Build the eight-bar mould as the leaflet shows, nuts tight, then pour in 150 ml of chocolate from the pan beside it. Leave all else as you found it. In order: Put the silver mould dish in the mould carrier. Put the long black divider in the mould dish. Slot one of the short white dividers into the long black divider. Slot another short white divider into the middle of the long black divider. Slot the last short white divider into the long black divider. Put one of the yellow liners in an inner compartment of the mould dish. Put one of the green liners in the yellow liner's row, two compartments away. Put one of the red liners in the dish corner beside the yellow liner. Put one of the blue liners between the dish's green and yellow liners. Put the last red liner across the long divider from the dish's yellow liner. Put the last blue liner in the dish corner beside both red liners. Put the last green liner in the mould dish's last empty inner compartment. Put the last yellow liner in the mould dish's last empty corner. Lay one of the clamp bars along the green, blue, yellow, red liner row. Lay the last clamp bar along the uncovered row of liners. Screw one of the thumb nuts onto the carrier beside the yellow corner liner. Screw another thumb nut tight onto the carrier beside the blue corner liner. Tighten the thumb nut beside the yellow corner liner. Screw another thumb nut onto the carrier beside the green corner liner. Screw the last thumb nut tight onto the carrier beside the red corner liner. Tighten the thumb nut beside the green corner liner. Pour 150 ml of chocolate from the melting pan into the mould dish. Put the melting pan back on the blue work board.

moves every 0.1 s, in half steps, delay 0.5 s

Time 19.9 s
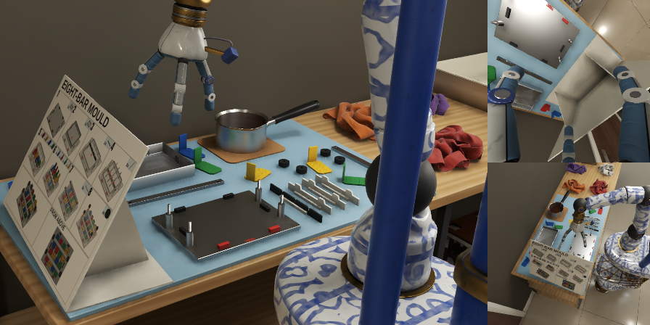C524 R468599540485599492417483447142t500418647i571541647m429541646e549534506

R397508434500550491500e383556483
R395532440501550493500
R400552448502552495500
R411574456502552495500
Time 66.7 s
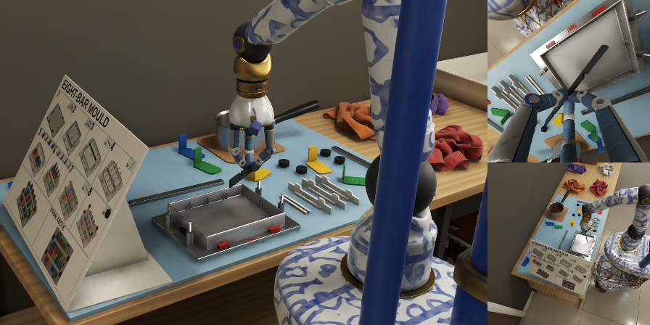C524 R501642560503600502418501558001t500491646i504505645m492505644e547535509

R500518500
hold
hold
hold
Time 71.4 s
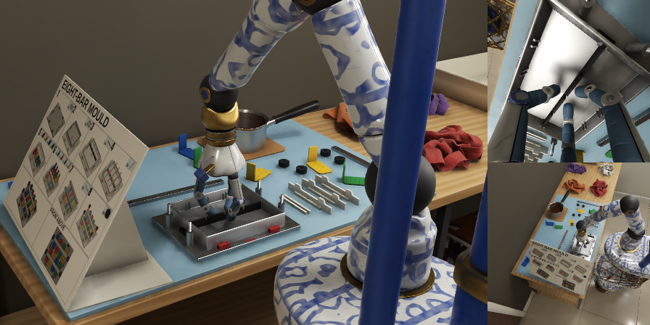C524 R493661554506600498440505580038t500471646i521513647m476513647e531541513

R579484568504584500500
R580492570503586501500
R578498569504584503500
R577502567505582502500e484512525
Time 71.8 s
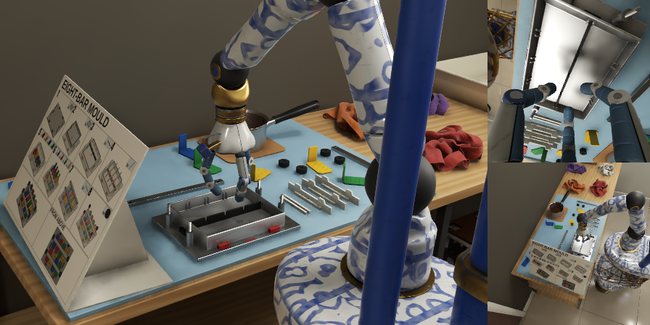C524 R501652562504600498470503595044t500470646i526515647m474515646e538538512

R573508565504580500500
R560514554503566501500
R546520541503548501500
R526524522502524499500
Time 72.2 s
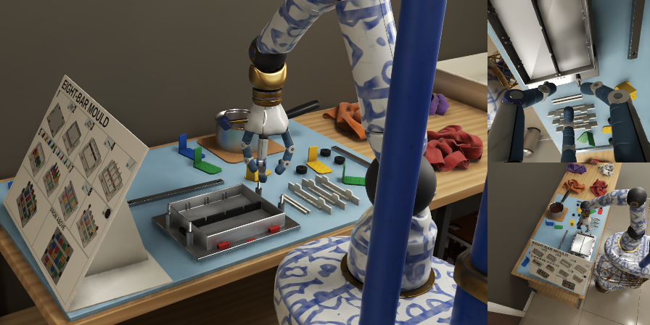C524 R518648576502600498534501594044t500470646i526515647m474515646e540538517

R508526507
R503516501
R500506500
hold
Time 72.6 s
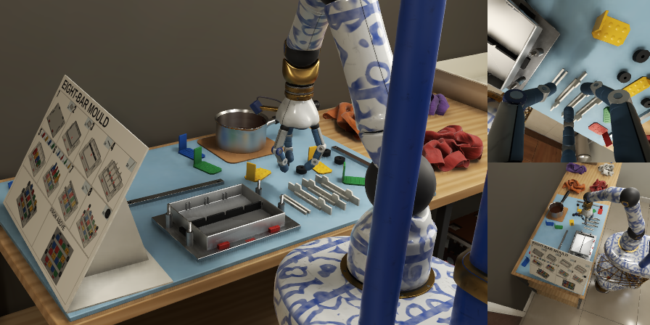C524 R532651589500600499578500563044t500470646i526515647m474515646e536542524

hold
hold
R500514500t500505500i496498500m504498500
R497530499500502500500
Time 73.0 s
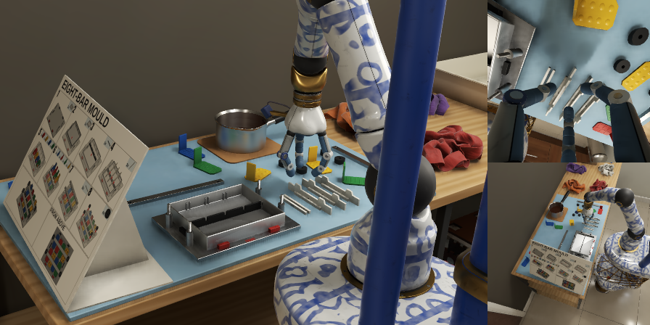C524 R535655591501600500582499557044t500470646i526515647m474515646e534543526

R496536500i496498500m504498500
R496534500t500505500i496498500m504498500
R500526500t500505500i496498500m504498500
R500520500i496498500m504498500
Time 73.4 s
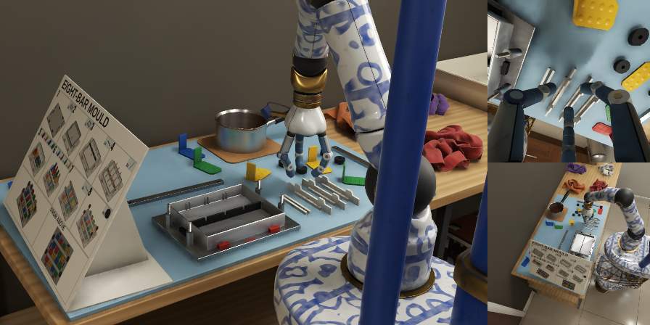C524 R535656591501600500582499558043t500470646i525514647m475514646e533544527

R500512500t500505500i496497500m504498500
R500508500t500505500i496497500m504498500
Ri496497500m504498500
Rt500505500i495498500m504497500
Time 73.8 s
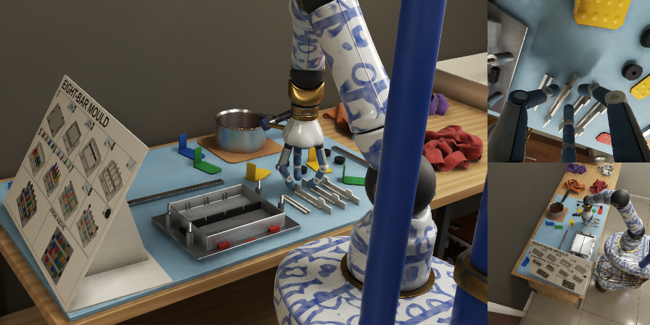C524 R534664591501600500582499557031t500477646i520512647m480512646e531547531

Rt500505500i495498500m504497500
Ri495498500m504497500
Rt500505500i495497500m504498500
Rt500505500i495497500m504498500
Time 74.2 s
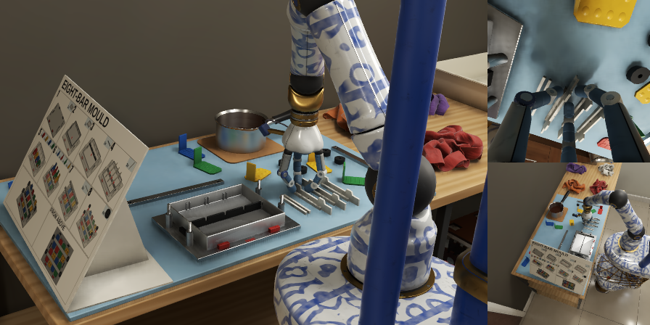C524 R534666591501600500582499557020t500483646i516509647m484510647e530547532

Rt500501500i495497500m505497500
R500498500t500499500i499499500m505497500
R500484500t500506497i493495496m506496496
R496466497t500518491i481488486m518489487
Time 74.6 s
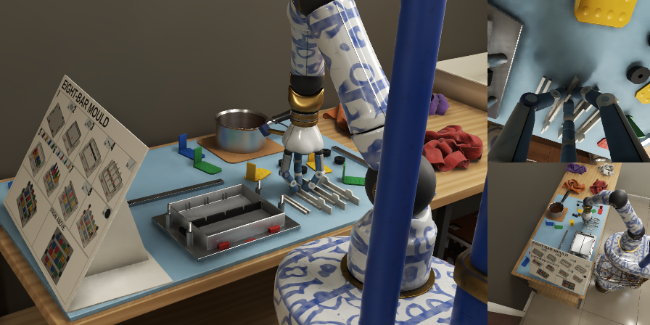C524 R534666591501600500582499557010t500488647i511507647m488507647e530547532

R484448488t500527483i471482474m527484475
R467436477t500529481i469481471m529482473
R445438464497500499500i470481471
R426448454m528482473
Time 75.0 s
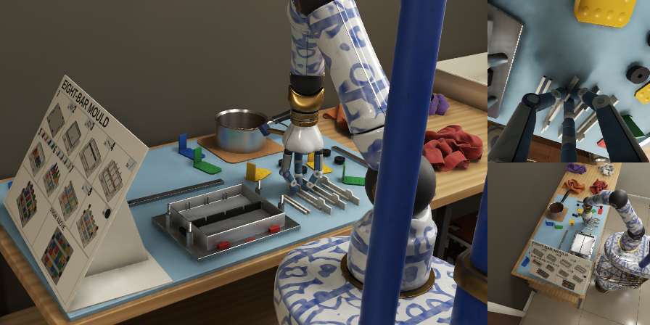C524 R534664591501600500582499557005t500488647i508505647m492505647e531547531

R415460447496500497500t500526482
R413472443
R413488443497500499500
R418502447497500499500
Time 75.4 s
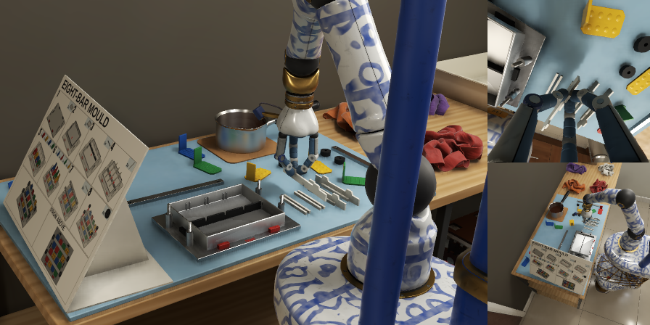C524 R527652587501600500582499557000t500491646i505505645m495505645e534541521

R435522461497500499500
R457538472e460518495
R479538487
R494530494498500501500
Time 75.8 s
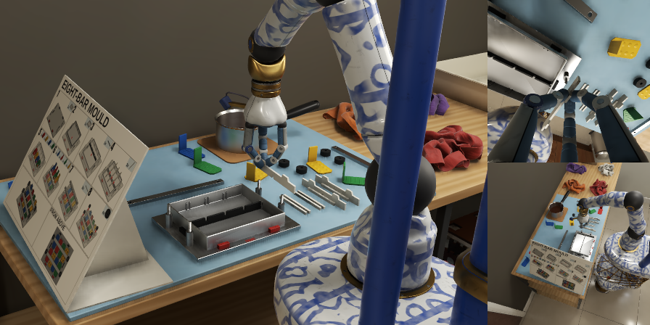C524 R508645575502600499582499557000t500491646i505505645m495505645e534539512

R502516499
hold
hold
hold
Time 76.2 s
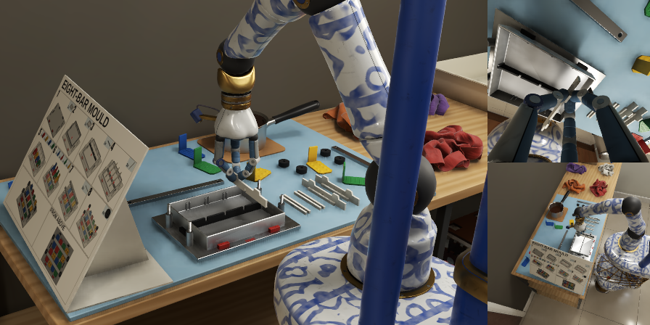C524 R497652568503600497582499557000t500491646i505505645m495505645e526543510

hold
R502502499493496499500
R503504498486496499500
R503510501487498498500
R501514502492498498500
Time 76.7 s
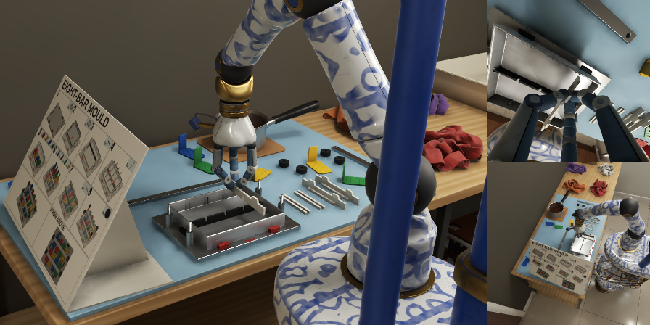C524 R498654568503600497582499557000t500491646i505505645m495505645e525543511

R496510505
R495504507501500502500
R496502505504500503500
R498504501506500503500
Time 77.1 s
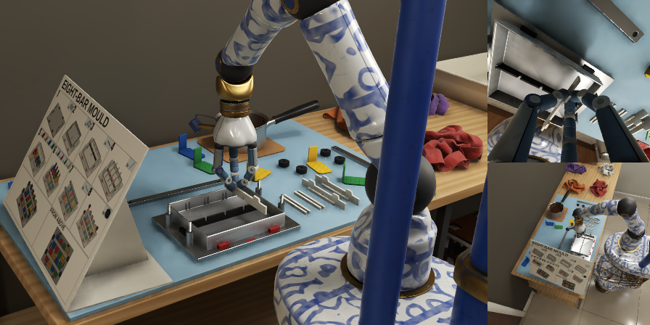C524 R498655568504599490581503558000t500491646i505505645m495505645e523545514

R500508500507500505500
R502508499506502506500
R500506500
R498504501
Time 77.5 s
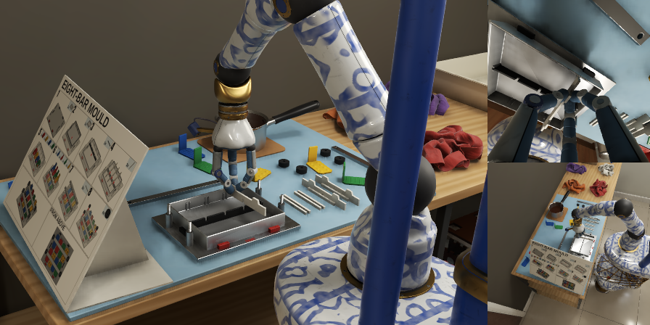C524 R498657568504599489581503559000t500491646i505505645m494505645e522546515

R501504502502498499500
R502506503503496501500
R501506502
R497506499500502500500
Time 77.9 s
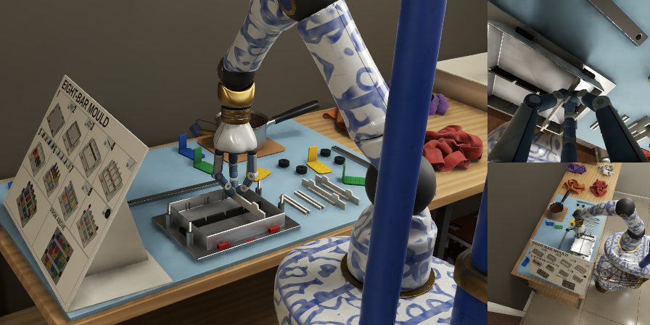C524 R498658568501600493581504558000t500491646i505505645m494505645e523545515

R497508499500504500500
R500510500501502502500
R500512500
R498512501
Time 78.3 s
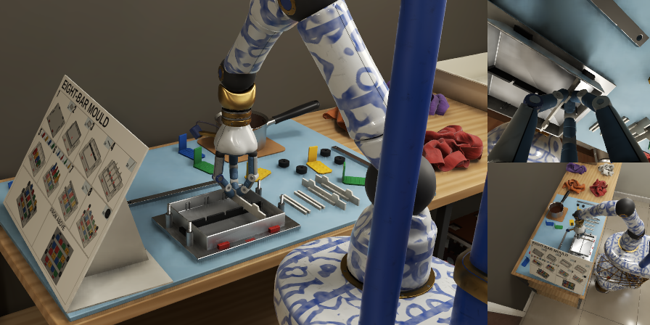C524 R498659568501600494580503560000t500491646i504505645m494505645e523545515

hold
R497504499
hold
hold
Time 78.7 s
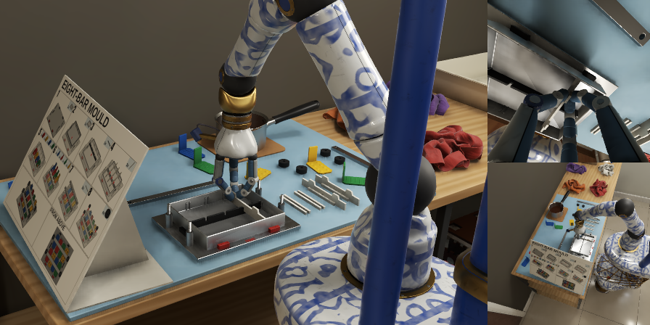C524 R498661568500600494581503558000t500492646i504505645m495505645e522546515

hold
Rt500514492i484489488m516490488
R498500501t500499500i499500500m501500500
Ri501500500m499500500
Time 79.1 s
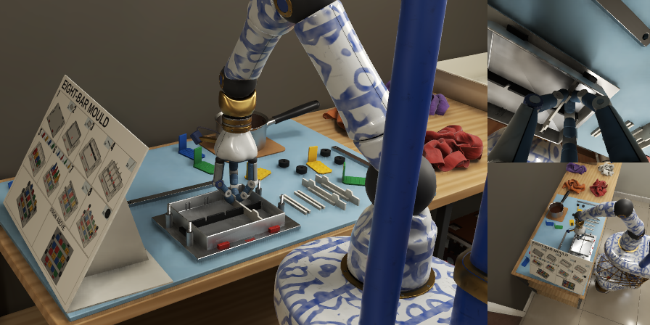C524 R498662568500600494581503558000t500491646i505506645m494505645e522546515

Rt500498500i501500500m499500500
R499500498i502500499m499500499
Rt500498499i502500499m499501499
Rt500496500i506501500m496501500
R500498500t500496500i508501501m495501501
R500492500i509501501m494500501
R500486500i508500501m497500501
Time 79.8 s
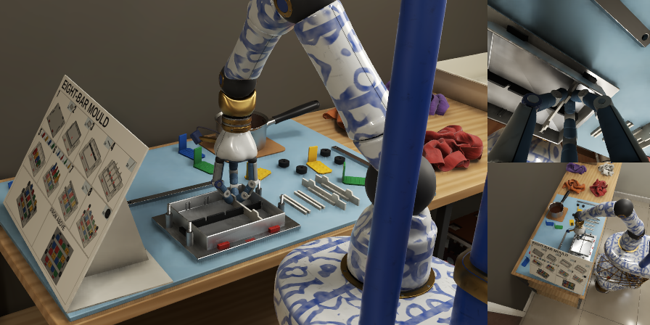C524 R498662568500600494581503558005t500489646i506507646m492507646e522546515

R499480503i506500501
R499476503i500500501
R501482502i497500500
hold
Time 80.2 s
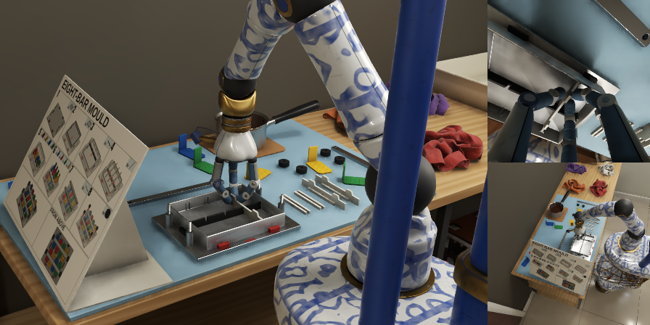C524 R498662568500600494581503559014t500485646i512508646m488508646e522546515

hold
hold
R506482503t500493500i505503500m495503500
R518464511t500488500i510505500m490506500
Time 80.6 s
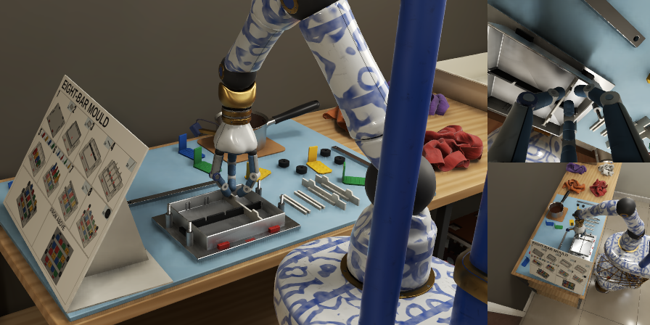C524 R498657568500600494581503559017t500485646i516509647m486508646e525544514

R540458526502500499500t500487500i511506500m488507500
R562462541503500498500m491505500
R578474550
R589484553503502501500
R593494556504502500500
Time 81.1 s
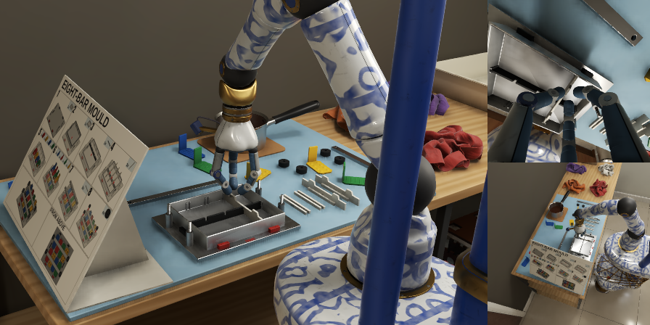C524 R499655569500600494581503559021t500481646i516509646m485509646e527543513

R593500556
R590508555503502498500
R584514552503502498500
R570520543503500498500e493514536
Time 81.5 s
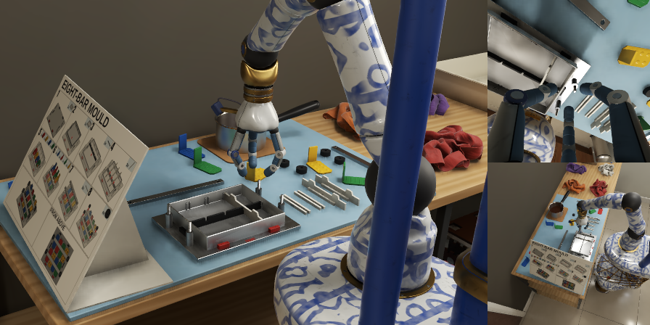C524 R513648578500600496581502559043t500471646i525514647m474515646e535540516

R554524531503500498500
R530528517
R511526508
R501516502
